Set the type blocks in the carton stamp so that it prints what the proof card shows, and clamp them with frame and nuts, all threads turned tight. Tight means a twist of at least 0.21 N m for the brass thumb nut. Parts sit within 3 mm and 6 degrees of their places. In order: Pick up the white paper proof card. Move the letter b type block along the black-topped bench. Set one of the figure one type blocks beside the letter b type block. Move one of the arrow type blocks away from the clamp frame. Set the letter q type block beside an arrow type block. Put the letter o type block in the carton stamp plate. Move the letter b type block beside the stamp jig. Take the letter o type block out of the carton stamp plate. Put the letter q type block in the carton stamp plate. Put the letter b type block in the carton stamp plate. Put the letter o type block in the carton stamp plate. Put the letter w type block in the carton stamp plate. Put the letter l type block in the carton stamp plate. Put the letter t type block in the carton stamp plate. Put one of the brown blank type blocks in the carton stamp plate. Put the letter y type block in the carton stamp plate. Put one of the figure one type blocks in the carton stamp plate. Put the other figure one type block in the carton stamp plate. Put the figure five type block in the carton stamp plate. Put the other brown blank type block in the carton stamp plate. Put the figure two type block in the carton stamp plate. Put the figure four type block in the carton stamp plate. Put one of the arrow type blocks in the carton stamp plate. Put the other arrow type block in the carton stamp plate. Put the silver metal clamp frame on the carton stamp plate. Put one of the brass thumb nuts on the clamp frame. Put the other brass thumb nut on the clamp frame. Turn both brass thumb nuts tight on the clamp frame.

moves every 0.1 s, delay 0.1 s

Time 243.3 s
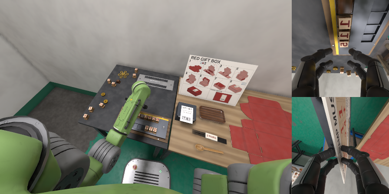C555 R660604193534593485501516599000t518493646i518507646m482507646r482494646e582595222 L467659341464592515462500407040t518528646i518472646m482472646r482527647e456619265 E508555

L474500560497533495500
L473500562499535496500
L473499561500535497500
L473499560502535497500
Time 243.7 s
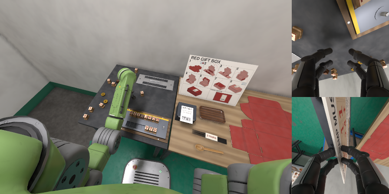C555 R660604192534593485501516599000t518493646i518507646m482507646r482494646e582595221 L456658370481595523419498441040t518528646i518472646m482472646r482528647e454620285 E508555

L474500560504535497500
L474500560505535498500
L473501560507534500500
L474502559508534501500
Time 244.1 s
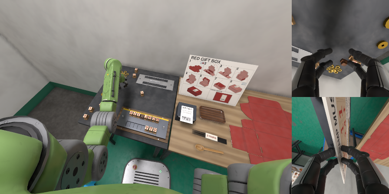C555 R660604192534593485501516599000t518493646i518507646m482507646r482494646e583595221 L448658393497595530402502483040t518528646i518472646m482472646r482528647e449616299 E508555

L478506549508529501500
L483509535507520500500
L489509519505511500500
L496504507
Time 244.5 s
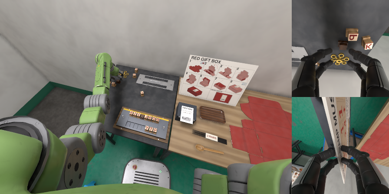C555 R660604192534593485501516599000t518493646i518507646m482507646r482494646e583595221 L439661415510592537403501525040t518528646i518472646m482472646r482528647e441606315 E508555

L499501500502501500500
hold
hold
hold
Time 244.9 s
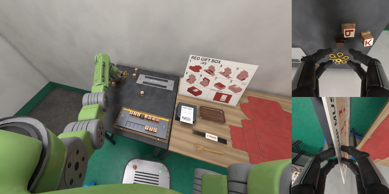C555 R660604192534593485501516599000t518493646i518507646m482507646r482494646e583595221 L438662417512591539404500528040t518528646i518472646m482472646r482528647e440606316 E508555

hold
L500510501500499500500t500496500i500504500m500504500r500496500
L501518503t500497499i500505499m500505499r500494499
L501517502500499500500t500499500i500501500m500502500r500498500
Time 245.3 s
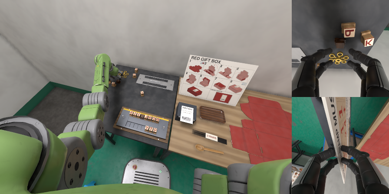C555 R660604192534593485501516599000t518493646i518507646m482507646r482494646e583595221 L439665418511591539404500528037t518526646i518473646m482473646r482526647e441606317 E508555

L499512500t500499500i500502500m500502500r500497500
L499507499t500494499i500509498m500509498r500491498
Lt500500501i500501500m500501500r500499500
Lt500495499i500508498m500508498r500493498
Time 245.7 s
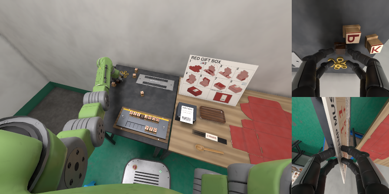C555 R660604192534593485501516599000t518493646i518507646m482507646r482494646e583595221 L439670418511591539404500527028t518523646i518479645m482479645r482520646e441606317 E508555

Lt500502501i500496501m500496501r500505501
Lt500498500i500500501m500500501r500500501
Lt500494501i500501502m500502502r500498502
Lt500490501i500507501m500503501r500497501
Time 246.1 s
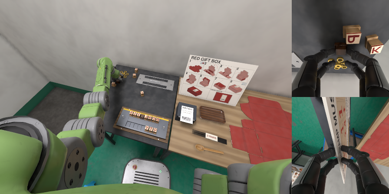C555 R660604192534593485501516599000t518493646i518507646m482507646r482494646e583595221 L439670418511591539404500527027t518522646i518479646m482479646r482521646e441606317 E508555

Lt500496500i500504500m500504500r500495500
Lt500501500i500500499m500506500r500495500
Lt500495498i500506498m500505499r500495499
Lt500489497i500513496m500511496r500489496
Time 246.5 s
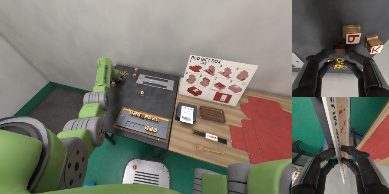C555 R660604192534593485501516599000t518493646i518507646m482507646r482494646e583595221 L439670418511591539404500527022t518519647i518480647m482484647r482515647e441606317 E508555

Lt500483494i500520493m500516492r500484492
L498498499i500523491m500515492r500484492
L498490499t500485494i500524490m500511495r500489495
L500480497i500525490r500491496
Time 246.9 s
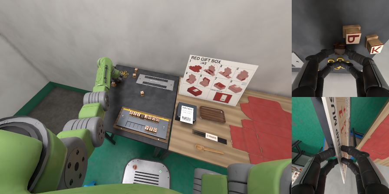C555 R660604192534593485501516599000t518493646i518507646m482507646r482494646e583595221 L439669418511591539404500527019t518515647i518480647m482494642r482506642e441606317 E508555

L504469489499496499500m500509497
L509465478498491497500i500524490
L517476461496485495500e511521472
L523491446494479493500
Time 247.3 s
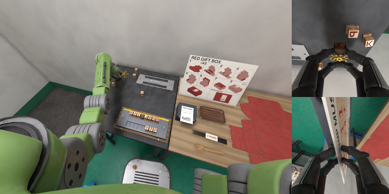C555 R660604192534593485501516599000t518493646i518507646m482507646r482494646e583595221 L442656411510592539402503518019t518515647i518480647m482494643r482506643e443611308 E508555

L526499440494476493500
L527500439494475493500
L527501439493475493500
L527501439493475493500
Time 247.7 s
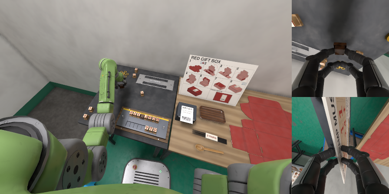C555 R660604192534593485501516599000t518493646i518507646m482507646r482494646e583595221 L453655385506594535403513481019t518515647i518480647m482494643r482506643e449621288 E508555

L526501439494475494500i500523491m500508496r500492496
L526500439494475494500
L527500439494475494500
L527500439495475495500
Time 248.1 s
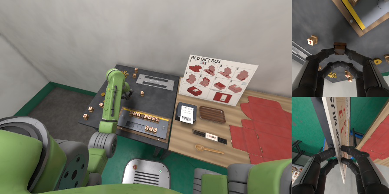C555 R660604193534593485501516599000t518493646i518507646m482507646r482494646e583595222 L465655358502596529418518445019t518515647i518480647m482494643r482506643e452623266 E508555

L526501439495475495500e496497458
L526501439495474495500e492495461
L526501439495474496500
L526502441496475496500
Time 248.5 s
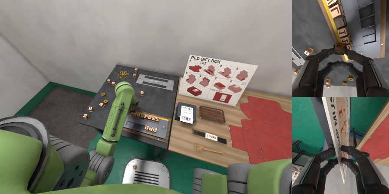C555 R660605193534593485502516599000t518493646i518507646m482507646r482494646e582596222 L476656332498597524446519418019t518515647i518480647m482494643r482506643e448621248 E508555

L522505449497478497500
L517508460497483498500e487497487
L510518477497491498500
L505526492498497499500
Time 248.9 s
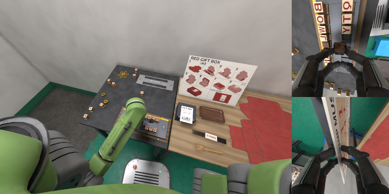C555 R660604193534593485501516599000t518493646i518507646m482507646r482494646e583595222 L485658312495598521472518406019t518515647i518480647m482494643r482506643e442619242 E508555

Rt501525484i499465477m499465478r499537472 L502518499
hold
hold
hold
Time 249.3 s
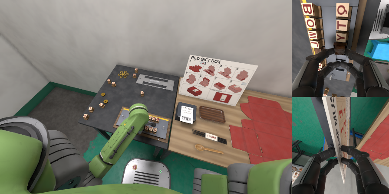C555 R660604193534593485501516599000t519493646i518507646m482507646r482494646e582595222 L486664311495598519474517405019t518515647i518480647m482494643r482506643e441620241 E508555

hold
L499504499501497498500t500487495
L498507498501494497500
L497506497
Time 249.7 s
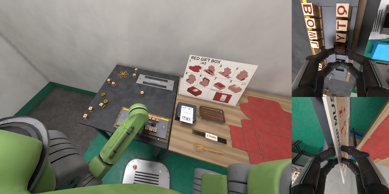C555 R660604193534593485501516599000t519493646i518507646m482507646r482494646e582595222 L486665311496598520477518404019t518515647i518480647m482494643r482506643e440621240 E508555

L497504497500498499500
L499502498502499504500
Re500498500 L500502498502499511500e504505512
L503502500498500516500m500507497r500493497
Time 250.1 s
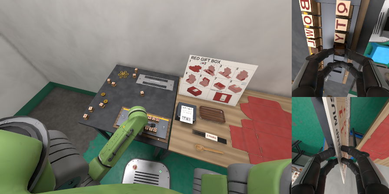C555 R660604193534593485501516599000t519493646i518507646m482507646r482494646e582595222 L486666310492597522480519404019t518515647i518480648m482494643r482506643e441622241 E508555

L504502502494500518500t500489496i500523491m500506497
L504503503493500517500i500522491
L503503503494500514500m500505497r500494497
L502501502496500508500i500521492m500505498
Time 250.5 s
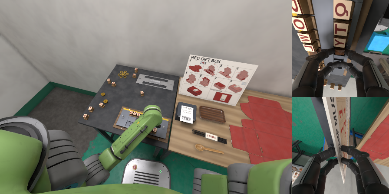C555 R660604193534593485501516599000t519493646i518507646m482507646r482494646e582595222 L487666310467593515476507403019t518515647i518480647m482494643r482506643e451618252 E508555

Lt501489496r500495498
L500500500
hold
hold
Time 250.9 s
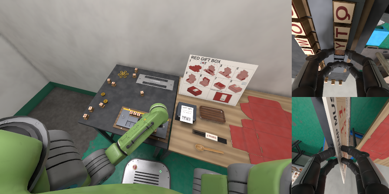C555 R660604193534593485501516599000t519493646i518507646m482507646r482494646e582595222 L488666310463592512476503403019t518515647i518480647m482494643r482506643e452617253 E508555

hold
Lt500495498i500510497m500502499r500497499
Lt500499500i500500501m500501500r500499500
Lt500501500i500499500m500499500r500501500
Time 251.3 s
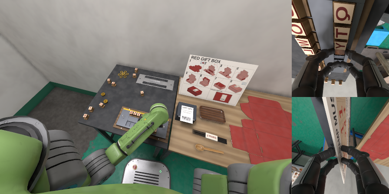C555 R660604193534593485501516599000t519493646i518507646m482507646r482494646e582595222 L488666310463592513476504403019t518516647i518480647m482493643r482506643e452617253 E508555

Lt500502500i500498500m500498500r500502500
Lt500502500i500498499m500498500r500503500
Lt500503500i500497500m500497500r500503500
Lt500509500i500493500m500488502r500512502
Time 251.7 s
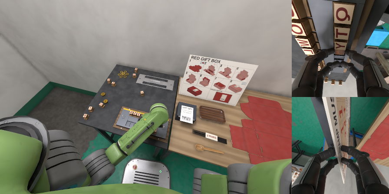C555 R660604193534593485501516599000t519493646i518507646m482507646r482494646e582595222 L488666310463592513476504403023t518517647i518478648m482491643r482509644e452617253 E508555

Lt500514499i500491499m500483502r500517502
Lt500514499i500495499m500485502r500516502
Lt500510499i500499499m500490502
Lt500501500m500495501r500505501
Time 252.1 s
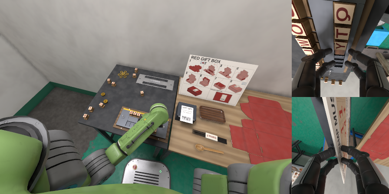C555 R660604193534593485501516599000t519493646i518507646m482507646r482494646e582595222 L488666310463592513476504403044t518531646i518471647m482476646r482524646e452617253 E508555

Lt500496501
Lm500498500
Lt500497500r500501500
L498494500
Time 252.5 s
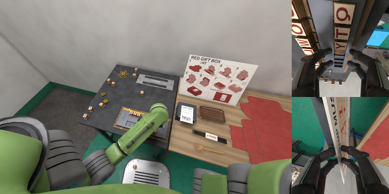C555 R660604193534593485501516599000t519493646i518507646m482507646r482494646e582595222 L488666310463592513476504403042t518529647i518471647m482473646r482527646e452617253 E508555

L498484500
L492479507498504500500
L480481519494512499500
L467486531491519498500
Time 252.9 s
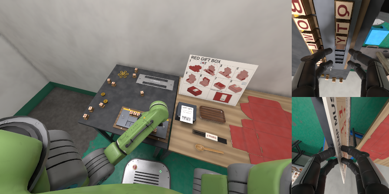C555 R660604193534593485501516599000t519493646i518507646m482507646r482494646e582595222 L486660313464593512471502404041t518528646i518471647m482472646r482528646e452614254 E508555

L456494541489525497500
L451499546489529496500e501506513
L450500547490531496500
L450500547491532497500
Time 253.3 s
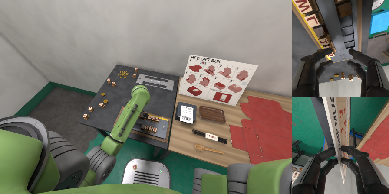C555 R660604193534593485501516599000t519493646i518507646m482507646r482494646e582595222 L468658331473596508437489423041t518528646i518472647m482472646r482528646e452618260 E508555

L449501546491532496500
L447500542492535495500
L442500535492541494500
L438502526492545493500
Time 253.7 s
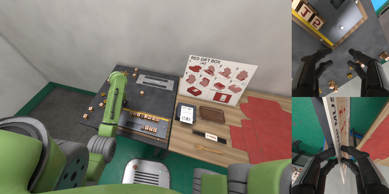C555 R660605192534593485501516599000t519493646i518507646m482507646r482494646e582595222 L446659350484599505407487467041t518528646i518471647m482472646r482528646e449621276 E508555

L435504518493549491500
L444509512495543492500
L461514507498531495500
L478513503500518497500
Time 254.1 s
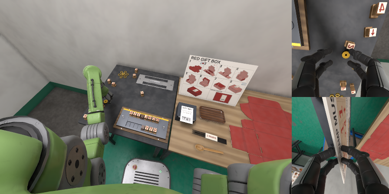C555 R660604192534593485501516599000t519493646i518507646m482507646r482494646e583595222 L422662357499600500405499532041t518528646i518472647m482472646r482528646e439621286 E508555

L491506501
hold
L500500499
L499501499500500500500
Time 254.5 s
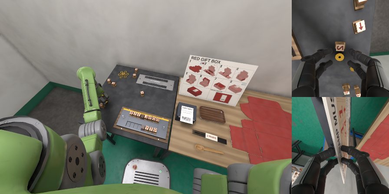C555 R660605192534593485501516599000t519493646i518507646m482507646r482494646e582595222 L418664358500600500409500541041t518528646i518472647m482472646r482528646e438622287 E508555

hold
hold
L499500499
hold
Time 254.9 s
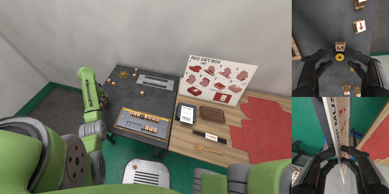C555 R660604192534593485501516599000t519493646i518507646m482507646r482494646e583595222 L418664358500600500409500541041t518528646i518472647m482472646r482528646e438622287 E508555

L499504499t500498500i500501500m500501500r500499500
L499511498t500496499i500506499m500506499r500494499
L498514498t500498500i500502500m500502500r500498500
L498513499t500498500i500504500m500503500r500497500
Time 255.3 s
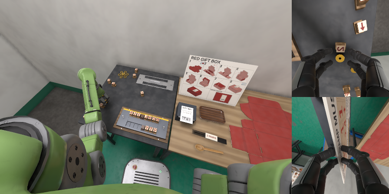C555 R660605192534593485501516599000t519493646i518507646m482507646r482494646e582595222 L418667358500600500409500541038t518527646i518473646m482473646r482527646e438623286 E508555

Rt499525484i501465477 L498508499t500493499i500510498m500510498r500491498
L499503499t500499500i500502500m500502500r500499500
Lt500494499i500509498m500509498r500491498
L499500499500501500500t500503501i500496501m500496501r500504501
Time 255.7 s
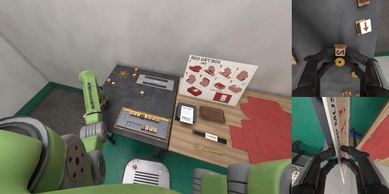C555 R660604192534593485501516599000t518493646i518507646m482507646r482494646e583595222 L418670358500600500409500541026t518522646i518480646m482480645r482521645e438625285 E508555

Lt500502501m500496501
hold
Lt500494500i500503501m500503501r500495501
Lt500489500i500509501m500510501r500490501
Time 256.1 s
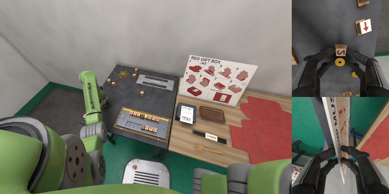C555 R660604192534593485501516599000t518493646i518507646m482507646r482494646e582595222 L418671358500600500409500542030t518524647i518477646m482477646r482523646e438625286 E508555

Lt500497499i500505499m500505499r500496499
Lt500492497i500513496m500512496r500489496
Lt500488494i500520491m500516492r500485492
L499500500t500486494m500516493r500484493
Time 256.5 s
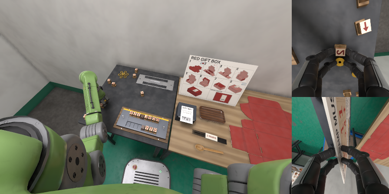C555 R660604192534593485501516599000t518493646i518507646m482507646r482494646e582595222 L418671358500600500409500542020t518518646i518482646m482487645r482513644e438625286 E508555

L499495500t500485494i500519492m500511495
L499485499t500486495r500493498
L505475499500497499500
L515466497500492498500
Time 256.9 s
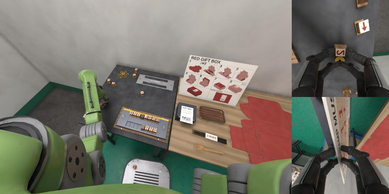C555 R660604192534593485501516599000t518493646i518507646m482507646r482494646e583595221 L418666358500600500409500542018t518517646i518483646m482494642r482506642e438622286 E508555

L531470495500484497500
L550485493500475495500
L562496492500470493500
L565500492499468492500
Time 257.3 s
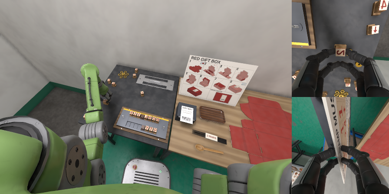C555 R660604192534593485501516599000t518493646i518507646m482507646r482494646e583595222 L432656356504600501402504520018t518517646i518483646m482494642r482506642e443617283 E508555

L565500489497467491500
L563500485497466490500
L553500473496463489500
L537501454494460488500e502502452
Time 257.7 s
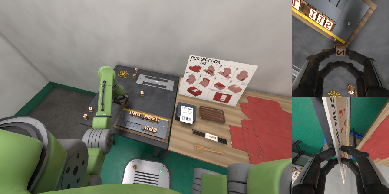C555 R660604192534593485501516599000t518493646i518507646m482507646r482494646e582595222 L463656349516599504408516464018t518517646i518483646m482494642r482506642e450614270 E508555

L526500440492458488500e498508441
L520500435491458488500
L517503440490463488500
L514505451491470489500
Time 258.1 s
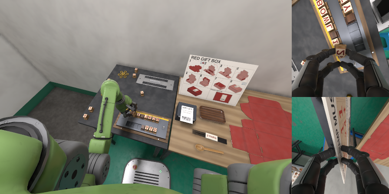C555 R660604193534593485502516599000t518493646i518507646m482507646r482494646e582595222 L475655325528596508450522416018t518517646i518483646m482494642r482506642e448614243 E508555

L509513467493479493500
L505524485496490496500
L503524496498498498500
L501512500
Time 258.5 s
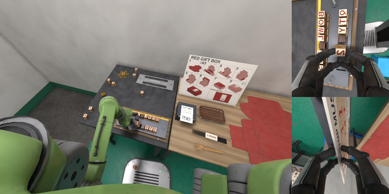C555 R660604193534593485501516599000t518493646i518507646m482507646r482494646e582595222 L479661313534594509474518405018t518517646i518483646m482494642r482506642e446614233 E508555

hold
hold
hold
hold
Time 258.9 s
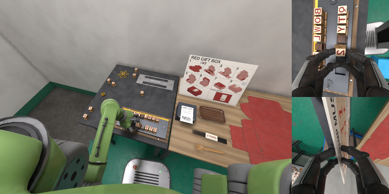C555 R660604193534593485501516599000t518493646i518507646m482507646r482494646e582595222 L480664313535594508474518405018t518517646i518483646m482494642r482506642e446615233 E508555

hold
L499503501
L500507500499500500500
L499506499
